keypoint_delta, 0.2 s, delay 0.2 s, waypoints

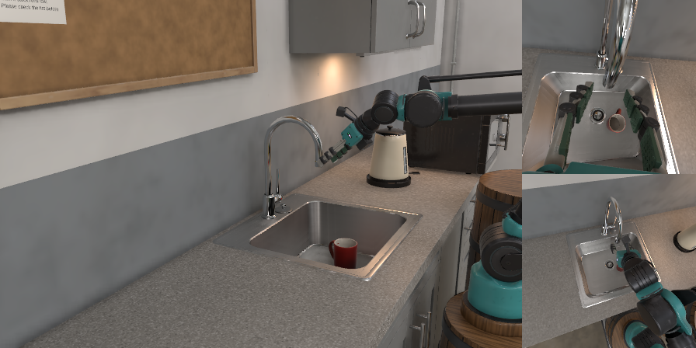R 200 377 1456, -53 68 50, 68 0 73, 55. Camera 782, -1 28 96, 100 3 0

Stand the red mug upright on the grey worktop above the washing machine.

R529567474490505500554507524
